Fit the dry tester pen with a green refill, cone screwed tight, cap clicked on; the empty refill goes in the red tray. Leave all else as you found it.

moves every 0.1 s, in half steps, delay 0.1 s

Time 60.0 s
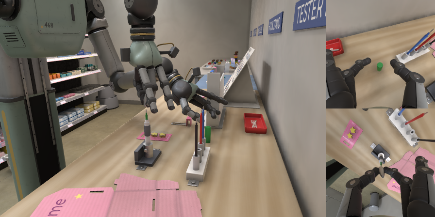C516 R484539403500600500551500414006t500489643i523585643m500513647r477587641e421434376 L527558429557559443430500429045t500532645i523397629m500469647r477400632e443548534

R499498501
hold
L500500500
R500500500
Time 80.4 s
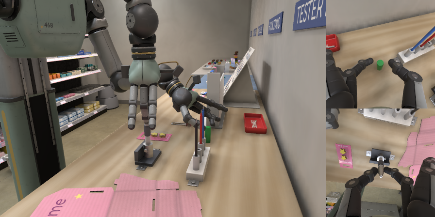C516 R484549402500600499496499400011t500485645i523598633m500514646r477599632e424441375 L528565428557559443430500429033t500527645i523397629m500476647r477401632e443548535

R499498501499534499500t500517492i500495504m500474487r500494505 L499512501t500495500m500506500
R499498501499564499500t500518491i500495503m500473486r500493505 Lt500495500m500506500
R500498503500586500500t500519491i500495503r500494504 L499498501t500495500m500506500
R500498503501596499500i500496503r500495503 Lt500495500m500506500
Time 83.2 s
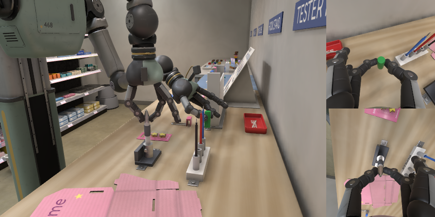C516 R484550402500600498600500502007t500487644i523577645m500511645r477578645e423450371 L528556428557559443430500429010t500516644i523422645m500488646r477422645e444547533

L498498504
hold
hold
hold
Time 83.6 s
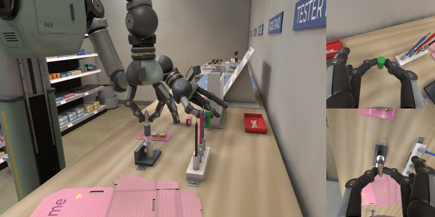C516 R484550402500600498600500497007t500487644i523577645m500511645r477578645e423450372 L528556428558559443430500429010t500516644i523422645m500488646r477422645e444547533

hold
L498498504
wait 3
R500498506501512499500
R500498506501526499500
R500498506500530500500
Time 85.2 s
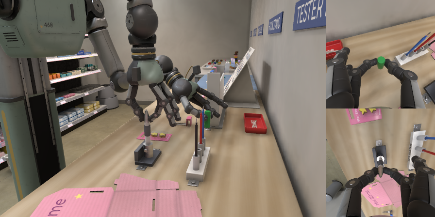C516 R484550402500600499593500464007t500487644i523578645m500511645r477578645e423452371 L527556429558559443430500429010t500516644i523422645m500488646r477422645e444548533

R500498503499530499500t500522488
hold
Rm500468481
Rt500523488
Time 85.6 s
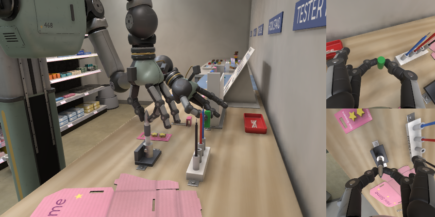C516 R484550402500600498584499446007t500487644i523578645m500511645r477578645e423453371 L527556429558559443430500429010t500516644i523422645m500488646r477422645e444548533

Rt500517492m500475487
Rt500506498m500491497
Rt500499500m500500501
Rm500501500
R499498501t500500499
Rt500500499m500501499
Rt500498499m500503499
Rt500493500i500508496m500507500r500508496
Rt500488500i500514492m500511500r500514492
Rt500487501i500519488m500512501r500514492
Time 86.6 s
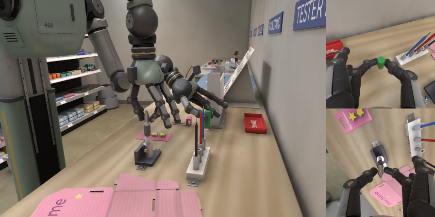C516 R484549402500600498584499446016t500482644i523580645m500516645r477580645e423453371 L528556429558559443430500429010t500516644i523422645m500488646r477422645e444548533

Rt500491501i500513491r500513491
Ri500511492r500512491
Ri500507495
Rr500506495
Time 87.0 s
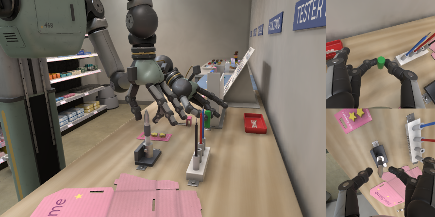C516 R484549402500600498584499446038t500471645i523598633m500527646r477597634e423453371 L528556429558559443430500429010t500516644i523422645m500488646r477422645e444548533

R499496501 L497496500
R499486501i500502498e500486503 L492488497
R499472501e500474506 L482476492499502499500
R497456500e496462507 L465458483499506499500
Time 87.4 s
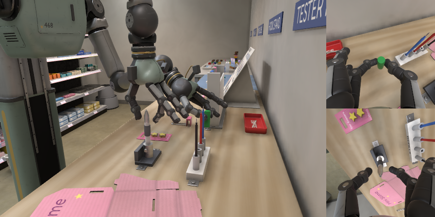C516 R484548402500600498584499446039t500471645i523601631m500528646r477602629e423451371 L527555428557559443430500429010t500516644i523422645m500488646r477422645e444548533

R497446497501502499500e487462501 L448442474500508500500
R495450483506504495500 L439432467500510500500
R493458463512506489500 L432430460500512500500
R489466439515510483500 L425438455501514499500e498492466
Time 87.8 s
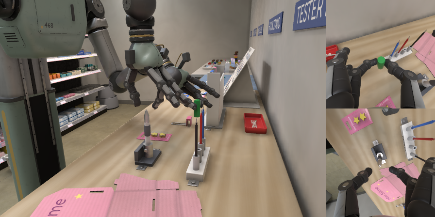C516 R484538401502600500583498445039t500471645i523601631m500528646r477602629e419444369 L517544423554558440426500433010t500516644i523422645m500488646r477422645e443548529

R487466425519512479500 L418444454499514499500e498492469
R487468422522512477500 L418456457500514500500e495494472
R488468420523512475500e400534449 L416466455500516500500e497494470
R487472422523512478500 L422482458499514499500e501494480
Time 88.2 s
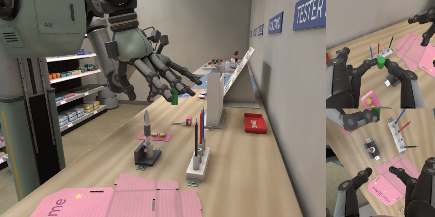C516 R482531385517598513578495437039t500471645i523601631m500528646r477602629e399446357 L499532413548558435419501441010t500516644i523422645m500488646r477422645e442546523

R490476422523514478500 L430496464500510500500e505496487
R490478422523512478500 L450500476500508500500e505496490
R488482423525512480500 L469502485e502498493
R490484425525512480500 L483500494e497500494
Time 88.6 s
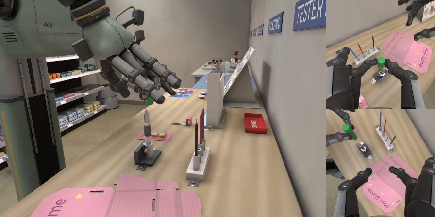C516 R480526367535589528570494429039t500471645i523601631m500528646r477602629e379453350 L484530405543558431415501448010t500516644i523423645m500488646r477422645e444545521

R489488430522510482500 L494498500e496500496
R490490449516506488500 Le497500497
R494494470512504492500
R498496489 Lm500550458
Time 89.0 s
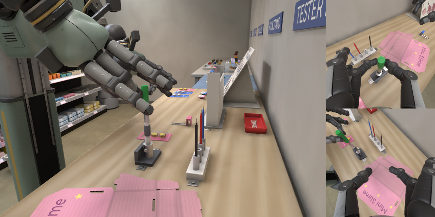C516 R478523352549578539565498424039t500471645i523601631m500528646r477603629e370458348 L482531403543558430414501449010t500516644i523423645m500488646r477422645e444545520

hold
hold
R500498503
R500498503
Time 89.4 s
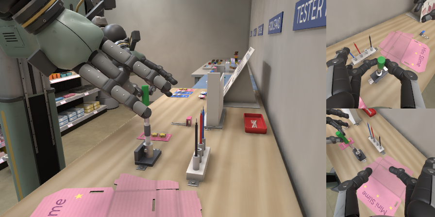C516 R478523350550576541564499423039t500471645i523601631m500528646r477603629e369459348 L483531403542558430414501449010t500516644i523423645m500488646r477422645e444545520

hold
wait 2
R500496506
hold
hold
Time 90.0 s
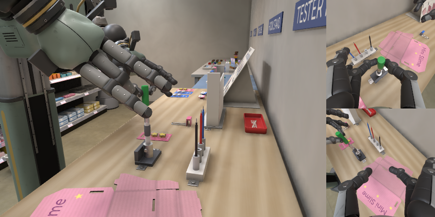C516 R478523351550576540564499423039t500471645i523601631m500528646r477603629e369458348 L483531403542558430414501449010t500516644i523423645m500488646r477422645e444545520

hold
L500506503501502499500t500467480m500549459
L500516503
L500524503501500499500
L498532504e518498519
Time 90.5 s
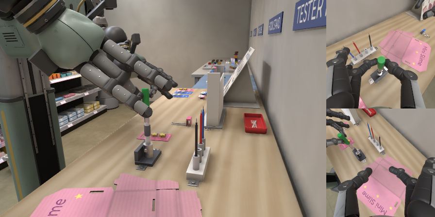C516 R478523351550576540564499423039t500471645i523601631m500528646r477603629e369458348 L483533403542558431414502449010t500516644i523423645m500488646r477422645e444545521

L498536504t500468481m500548460
L500536503
L499532501
R497498503 L498522504
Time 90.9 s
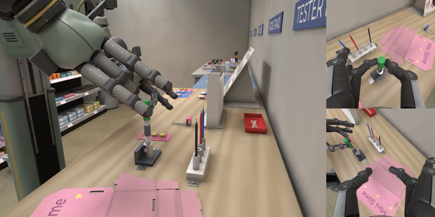C516 R478523351550576540564499423039t500471645i523601631m500528646r477603629e369458348 L483542403543559431414502449010t500516644i523423645m500488646r477422645e447545525

L498518504
L497518503
L499520501
L500526503
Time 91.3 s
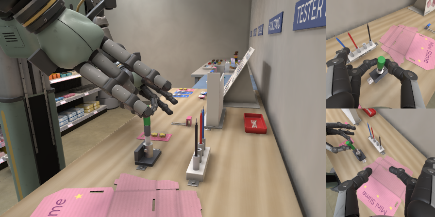C516 R478523351550576540564499423039t500471645i523601631m500528646r477603629e369458348 L483544403543558430414502449010t500516644i523423645m500488646r477422645e447545527

L500530503
L500532503t500467480m500548462
hold
hold
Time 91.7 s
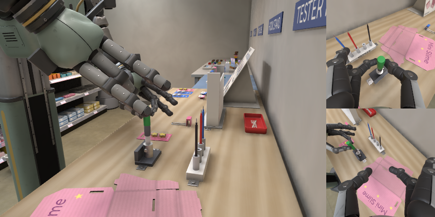C516 R478523351550576540564499423039t500471645i523601631m500528646r477603629e370458348 L483545403543556429414502449010t500515643i523423645m500487646r477422645e447545528

L500512503
L500496503
L500494503
L500492503
L498492504
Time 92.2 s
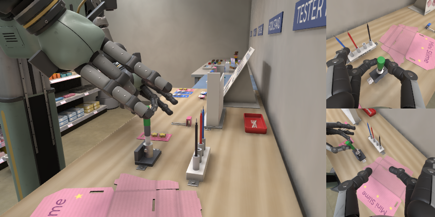C516 R478523350550576541564499423039t500471645i523601631m500528646r477603629e370459348 L483544403542558431414502449010t500515643i523423645m500487646r477422645e446546527

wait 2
L500494503t500475487m500539474
L500496503t500491497m500515494
Lt500501500m500500501
Lm500499500
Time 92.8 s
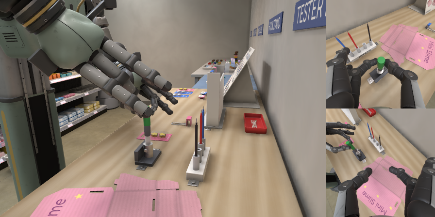C516 R478523351550576540564499423039t500471645i523601631m500528646r477603629e369459348 L483544403542559431414503449011t500516644i523423645m500487647r477422645e446546527

Lt500500499
L497498503t500500499m500500499
L496492507t500502499m500498499
L492482515t500507500i500492496m500492499r500492496e506498503
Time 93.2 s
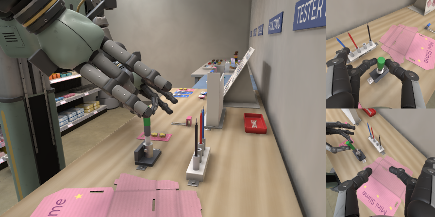C516 R478523350550576540564499423039t500471645i523601631m500528646r477603629e369459348 L483544403543558431414502449016t500519644i523423645m500485647r477422645e446546527

L485466525t500513500i500486492m500487499r500486492e503500506
L481452532t500514501i500481488m500487500r500483490e494502503
L478446535t500513501i500485490m500488500r500487491e489504500
L476444536t500511501i500489492m500490501r500489492e485506495
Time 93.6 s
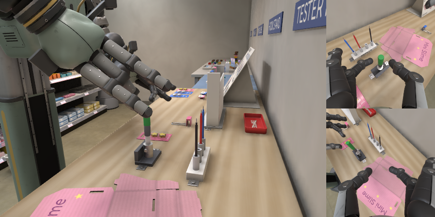C516 R478523351550576540564499423039t500471645i523601631m500528646r477603629e369458348 L480536409543558431414502449040t500530644i523407637m500473646r477408637e446546528

L476444536t500507500i500493495r500492494e483506491
L479448533t500503500m500496500
L485462525i500498498r500498498
L491476517t500499500r500499499
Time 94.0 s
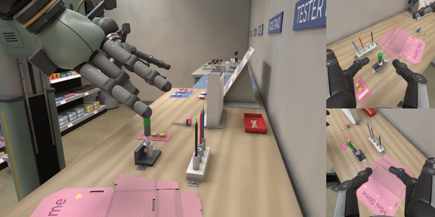C516 R478523351550576540564499423039t500471645i523601631m500528646r477603629e369458348 L475524416543558431414502449055t500538645i523398630m500465647r477398630e443547527

L494488508i500498498
Li500496497r500497497
hold
L500498503i500498498
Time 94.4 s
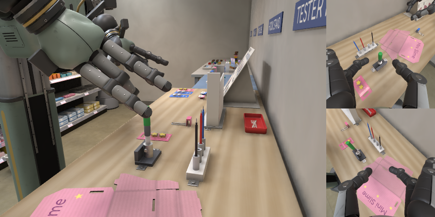C516 R478523351550576540564499423039t500471645i523601631m500528646r477603629e369458348 L474523417543558431414502449055t500537645i523398630m500464646r477399631e441547526

hold
hold
hold
hold
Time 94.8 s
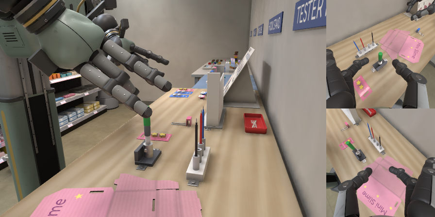C516 R478523351550576540564499423039t500471645i523601631m500528646r477603629e369458348 L474522417543558431414503449055t500537645i523397629m500464646r477399631e441547526

hold
hold
hold
hold
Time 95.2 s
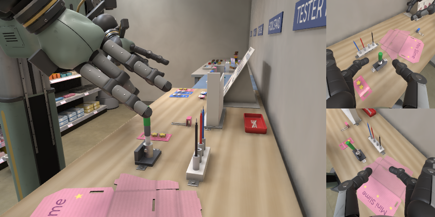C516 R478523351550576540564499423039t500471645i523601631m500528646r477603629e369458348 L474523417543558431414502449055t500537645i523397629m500464646r477399631e441547526

done
